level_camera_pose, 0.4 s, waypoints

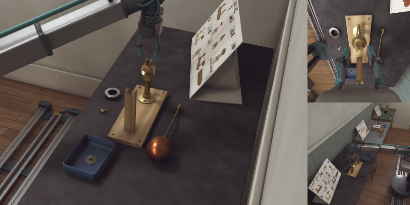R 30 886 1351, 0 100 0, 96 0 -28, 42. Camera 1092, 3 63 78, 100 -5 0
R508722588500600500596500472042

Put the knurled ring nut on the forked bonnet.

R493722593500600500600500496073
